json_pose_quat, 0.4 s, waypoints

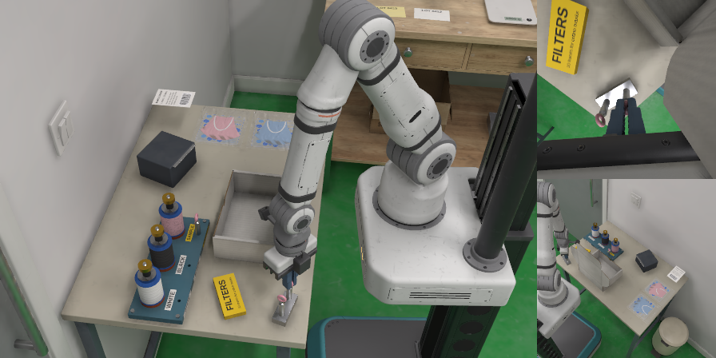R 331 169 80, 0 0 -100, -74 -67 0, 4. Base. Camera 361 985 1182, 1 -72 -70, -100 -2 0
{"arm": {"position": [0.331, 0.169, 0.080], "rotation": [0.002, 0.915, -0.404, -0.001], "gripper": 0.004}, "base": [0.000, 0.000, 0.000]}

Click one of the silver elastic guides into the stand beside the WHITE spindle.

{"arm": {"position": [0.355, 0.177, 0.114], "rotation": [0.002, 0.898, -0.439, -0.001], "gripper": 0.000}}
